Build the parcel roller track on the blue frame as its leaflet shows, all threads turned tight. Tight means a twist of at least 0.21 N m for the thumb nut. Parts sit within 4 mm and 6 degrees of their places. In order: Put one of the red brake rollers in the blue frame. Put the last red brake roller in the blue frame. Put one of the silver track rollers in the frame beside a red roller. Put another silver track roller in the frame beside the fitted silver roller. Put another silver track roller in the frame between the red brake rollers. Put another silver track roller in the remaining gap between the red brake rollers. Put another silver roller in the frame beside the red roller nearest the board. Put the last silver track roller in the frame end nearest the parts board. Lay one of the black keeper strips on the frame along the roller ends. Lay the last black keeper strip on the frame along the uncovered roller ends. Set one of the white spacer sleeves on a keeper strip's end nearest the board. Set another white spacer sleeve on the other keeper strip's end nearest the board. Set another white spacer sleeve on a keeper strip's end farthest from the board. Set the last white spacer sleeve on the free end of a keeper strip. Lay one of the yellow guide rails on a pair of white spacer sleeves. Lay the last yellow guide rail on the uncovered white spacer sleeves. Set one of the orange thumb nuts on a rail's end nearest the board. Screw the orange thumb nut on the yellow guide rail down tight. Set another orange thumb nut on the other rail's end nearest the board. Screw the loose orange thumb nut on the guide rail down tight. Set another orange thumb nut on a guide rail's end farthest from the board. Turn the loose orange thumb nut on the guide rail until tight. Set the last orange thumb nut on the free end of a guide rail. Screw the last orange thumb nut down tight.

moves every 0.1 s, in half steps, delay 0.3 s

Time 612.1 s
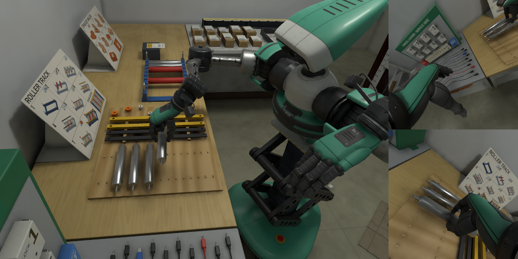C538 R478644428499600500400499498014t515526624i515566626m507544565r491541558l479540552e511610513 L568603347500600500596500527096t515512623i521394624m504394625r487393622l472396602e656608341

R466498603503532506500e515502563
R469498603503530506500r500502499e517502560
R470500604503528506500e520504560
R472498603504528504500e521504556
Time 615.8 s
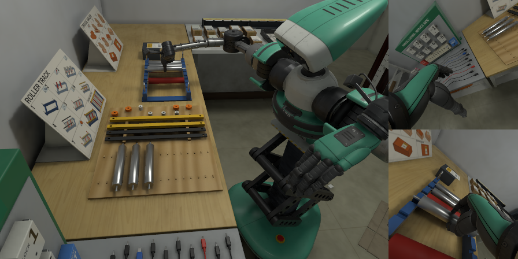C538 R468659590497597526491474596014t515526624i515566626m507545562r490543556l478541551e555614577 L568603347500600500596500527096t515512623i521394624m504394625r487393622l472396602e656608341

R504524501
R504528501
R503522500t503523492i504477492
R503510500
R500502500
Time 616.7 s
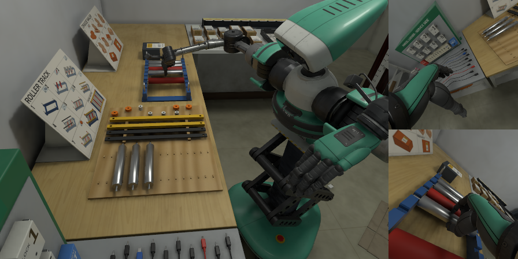C538 R469665591497597526491474596014t516527624i516567626m507545562r490543556l478541551e555615577 L568603347500600500596500527096t515512623i521394624m504394625r487393622l472396602e656608341

Rt500499500i500501500
Rt500499500i500502500
Rt500499500i501502500
Rt500498500i500502500
Rt500496500i500504500m500500502r500499501l500499501
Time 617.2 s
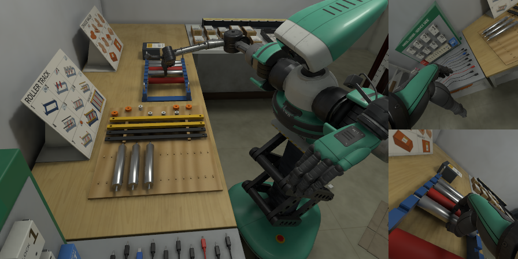C538 R469665591497597526491474596016t516525624i515567626m507545562r490543556l478541551e555615577 L568603347500600500596500527096t515512623i521394624m504394625r487393622l472396602e656608341

Rm500499506r500499502l501498503
Rt500498500m500498507r500498506l500498505
Ri499501499m500499507r500499504
Rm499500506l500500502
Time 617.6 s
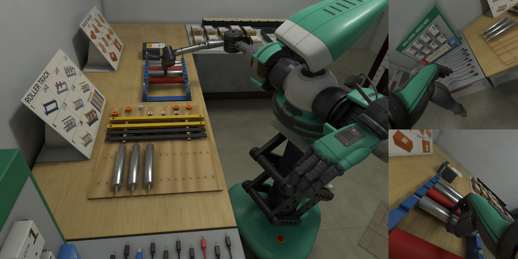C538 R469665591497597526491474596020t516523624i516570626m507545563r490543556l478541551e555614577 L568603347500600500596500527096t515512623i521394624m504394625r487393622l472396602e656608341

Rr500498503l501500502
Rr500498503
R500498500m500500501r500499503
R500492500m500500501r500500502l500500502
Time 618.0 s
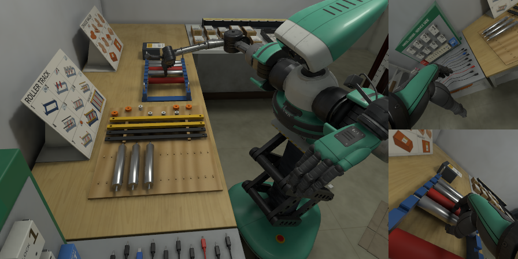C538 R469665591497597526491474596022t515521624i515572625m507543571r490541561l478539556e555614577 L568603347500600500596500527096t515512623i521394624m504394625r487393622l472396602e656608341

R500478500
R500462500r500501502l500500502
R500444500
R501430496
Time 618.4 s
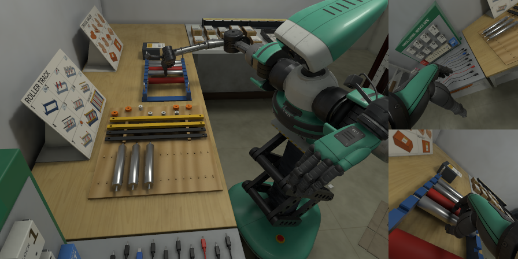C538 R469664591497597526491474596022t515521624i515573625m506543573r490539564l479539558e555614577 L568603347500600500596500527096t515512623i521394624m504394625r487393622l472396602e656608341

R501426473499494499500
R500432448499486499500
R498458421498480496500
R499486402497474494500
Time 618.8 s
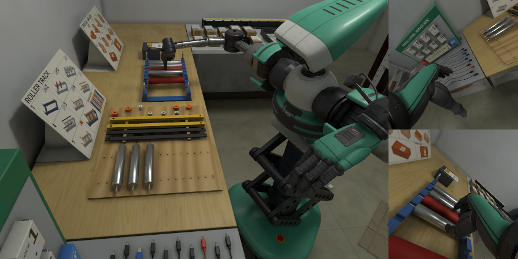C538 R469653590497597525491474596022t515521624i515573625m506543574r490540566l478539560e555614578 L568603347500600500596500527096t515512623i521394624m504394625r487393622l472396602e656608341

R498498394496472496500
R500500392496472496500
R498500391496472496500
R498502391496472496500
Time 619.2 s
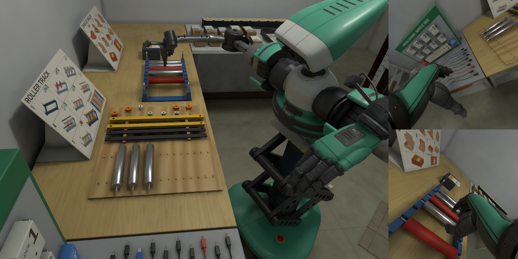C538 R469644574496597523476476594022t515521624i515573625m506543574r490540566l478539560e553613577 L568603347500600500596500527096t515512623i521394624m504394625r487393622l472396602e656608341

R500502392496472496500
R500500392496472496500
R500500392497470494500
R500500392497470494500e457494470
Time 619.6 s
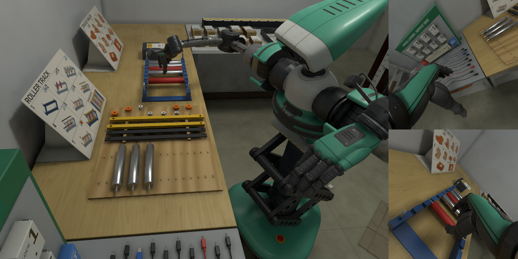C538 R469644551494598520457479588022t515521624i515573625m506543574r490540566l478539560e548613574 L568603347500600500596500527096t515512623i521394624m504394625r487393622l472396602e656608341

R498500394494472495500e457490464
R497498393496472496500e456492462
R500500392496472496500e456498459
R500500392496472496500e456494453
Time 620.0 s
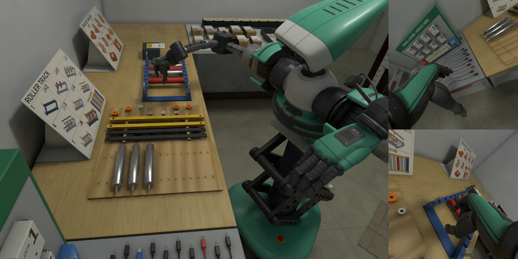C538 R469644527493598517438483576022t515521624i515573625m506543574r490540566l478539560e539613568 L568603347500600500596500527096t515512623i521394624m504394625r487393622l472396602e656608341

R500500392496472496500
R498498391496470496500
R498500394494470495500
R498500394494472495500
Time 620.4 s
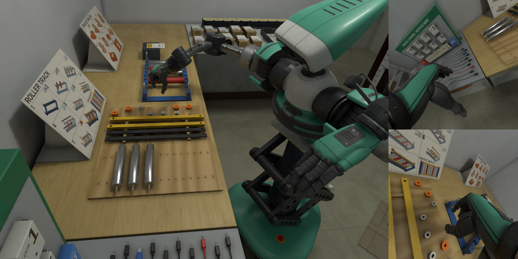C538 R468644504494599513423487562022t515521624i515573625m506543574r490540566l478539560e529612558 L568603347500600500596500527096t515512623i521394624m504394625r487393622l472396602e656608341

R498500394494472497500
R500500392494472497500e471492437
R500500392496472496500
R500498392496470496500
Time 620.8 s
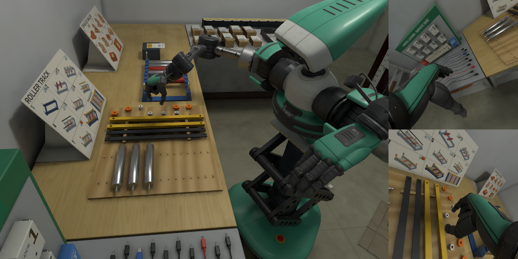C538 R468644481495599509411492544022t515521624i515573625m506543574r490540566l478539560e520611546 L568603347500600500596500527096t515512623i521394624m504394625r487393622l472396602e656608341

R498500394494470497500
R498500394494472497500
R500506395496472496500e488496431
R498514397496472496500
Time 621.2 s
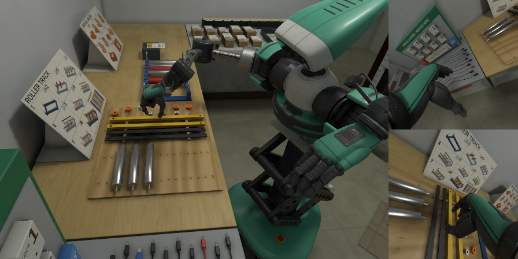C538 R468644457497600505403496524022t515521624i515573625m506543574r490540566l478539560e514610531 L568603347500600500596500527096t515512623i521394624m504394625r487393622l472396602e656608341

R497524407496476499500
R499534422496480499500
R500544448497484500500
R499548469497490500500
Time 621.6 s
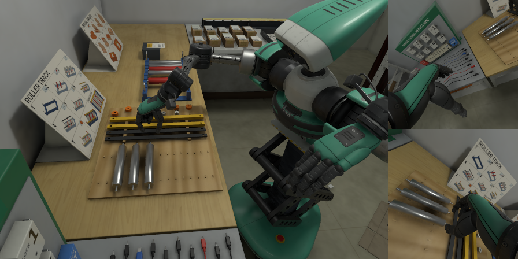C538 R468645434499600502400499503022t515521624i515573625m506543574r490540566l478539560e512610515 L568603347500600500596500527096t515512623i521394624m504394625r487393622l472396602e656608341

R500542486
R500528494
R500514500
hold
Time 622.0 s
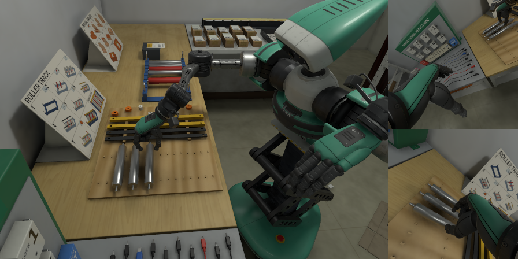C538 R468654421500600501400500491022t515521624i515573625m506543574r490540566l478539560e511615507 L568603347500600500596500527096t515512623i521394624m504394625r487393622l472396602e656608341

hold
hold
hold
hold
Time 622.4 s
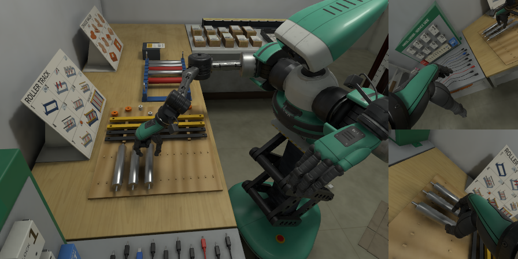C538 R468658420500600500400500491022t515521624i515573625m506543574r490540566l478539560e511617506 L568603347500600500596500527096t515512623i521394624m504394625r487393622l472396602e656608341

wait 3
R500500503
hold
R500500500
hold
hold
R501514499e500498500
R501530499
R501538499
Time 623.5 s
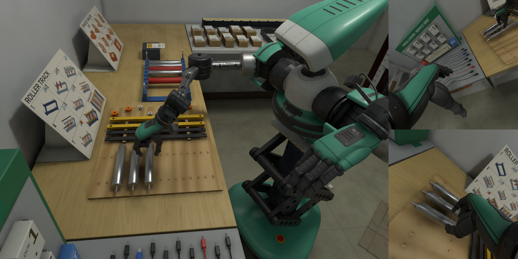C538 R467658420500600500400500491022t515521624i515573625m506543574r490540566l478539560e511617507 L568603347500600500596500527096t515512623i521394624m504394625r487393622l472396602e656608341

R501542499
R501536499
R501526499
hold
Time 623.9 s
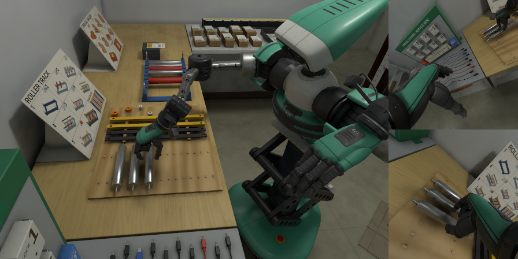C538 R468663420500600500400500491022t515521624i515573625m506543574r490540566l478539560e511618506 L568603347500600500596500527096t515512623i521394624m504394625r487393622l472396602e656608341

R501504501
hold
hold
Rt499503500i500499500
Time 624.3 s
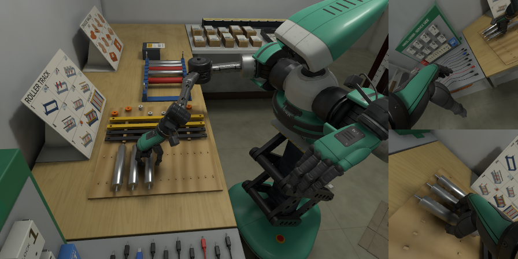C538 R468669420500600500400500491022t515521624i515573625m506543574r490540566l478539560e512621506 L568603347500600500596500527096t515512623i521394624m504394625r487393622l472396602e656608341

Rt499505500i500496500
hold
Rt500504500
Rt500504500i500496500
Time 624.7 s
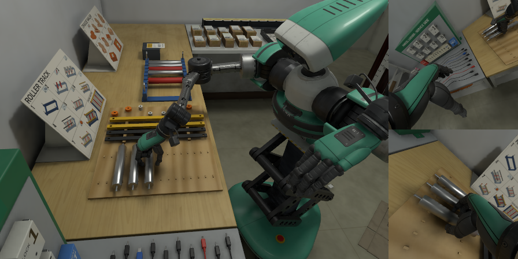C538 R468669420500600500400500491022t515521624i515573625m506543574r490540566l478539560e512621506 L568603347500600500596500527096t515512623i521394624m504394625r487393622l472396602e656608341

hold
Rt501512497i501488497m500500498r500500498l501500498
Rt502520494i503480494m500500497r500500497
R500496500t502522493i503479493m500500497l501500497
R500480500t502523493i503478493m500500497r500500497l501500497
R500462500t502522493m500500497r500500497
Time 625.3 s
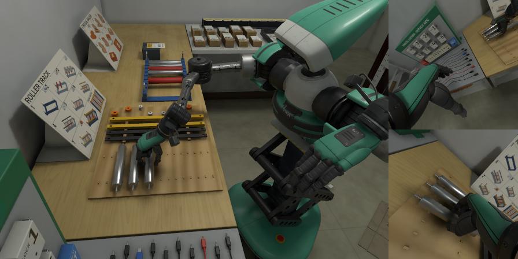C538 R468669420500600500400500491015t515526625i515569625m506543573r490540566l479539559e512621506 L568603347500600500596500527096t515512623i521394624m504394625r487393622l472396602e656608341

R500442500m500500497l500500498
R500428503m500500497r500500497l500500498e499466501
R500414514500504500500e499458507
R499408530500508500500m500500497r500501497l500501498e499460516
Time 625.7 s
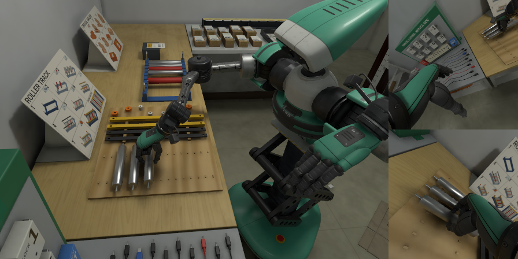C538 R468666420500600500400500491014t515527624i515568625m506543569r490540562l479539556e512620506 L568603347500600500596500527096t515512623i521394624m504394625r487393622l472396602e656608341

R500420558500516500500e500468535
R501442583500522500500e502478554
R500466599500528500500m500501498r500501498l500501498e505488565
R500484605501530499500e509496572
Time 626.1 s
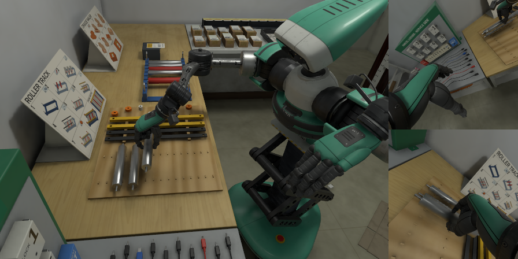C538 R468648423500600500400500494013t515527624i515568625m506543566r490540559l479539554e511612508 L568603347500600500596500527096t515512623i521394624m504394625r487393622l472396602e656608341

R499496609501530499500e512502572
R496500609501532499500m500501499r499501499l500501499e516504573
R493502609501532499500e519502567
R489500608501532499500
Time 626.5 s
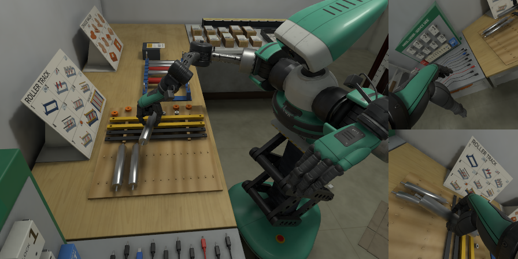C538 R468640443500600500401500513014t515527624i515568625m506544564r490541557l478541551e512609522 L568603347500600500596500527096t515512623i521394624m504394625r487393622l472396602e656608341

R485498609501532499500
R483498608503532500500
R483500608501532501500
R485500607500530500500
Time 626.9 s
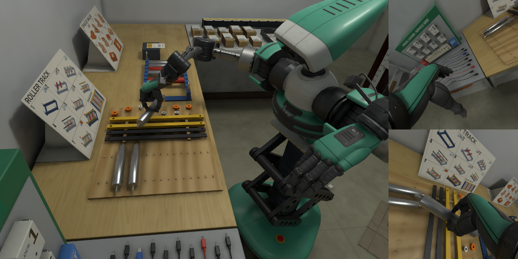C538 R466640466500600500407500536014t515527624i515568625m506545563r490542556l478542551e516610537 L568603347500600500596500527096t515512623i521394624m504394625r487393622l472396602e656608341

R489498608500530500500
R493498609501530499500e535496550
R499498609503530500500
R503496607501530501500
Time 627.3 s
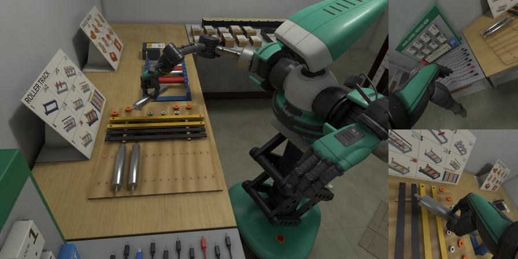C538 R463640489500600499418500557014t515527624i515568625m506545563r490542556l478542551e523611550 L568603347500600500596500527096t515512623i521394624m504394625r487393622l472396602e656608341

R507498606500530500500
R509498607501530499500
R510496609503528500500
R512496607501528501500
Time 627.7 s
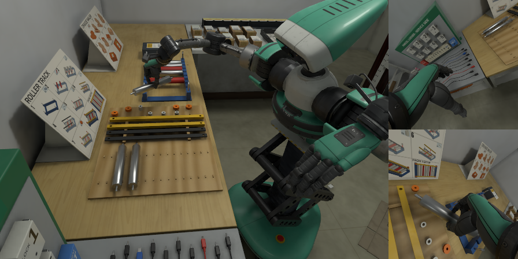C538 R462640513500600500432500574014t515527624i515568625m506545563r490542556l478542551e531611560 L568603347500600500596500527096t515512623i521394624m504394625r487393622l472396602e656608341

R514498607500530500500t501522493r500501500
R514498607501530499500
R514498607501530499500
R513498606501530501500
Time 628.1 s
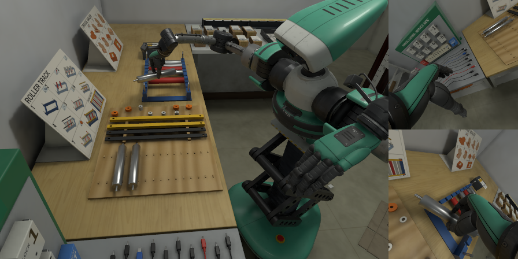C538 R464640536500600500450500587014t515527624i515568625m506545563r490542556l478542551e540612569 L568603347500600500596500527096t515512623i521394624m504394625r487393622l472396602e656608341

R514508604501530501500
R516520600500528500500
R512538583500522500500
R507554562501518501500
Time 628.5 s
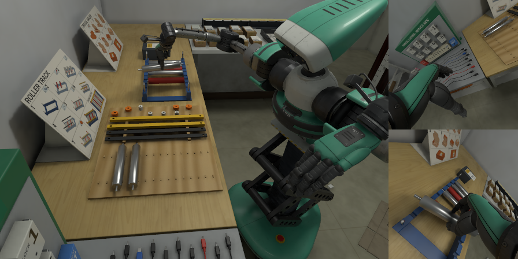C538 R467640559500600500471500596014t514528624i515568625m506545563r490543556l478542550e548613574 L568603347500600500596500527096t515512623i521394624m504394625r487393622l472396602e656608341

R505558538503512500500
R505552518
R503540508500502500500
R501528501
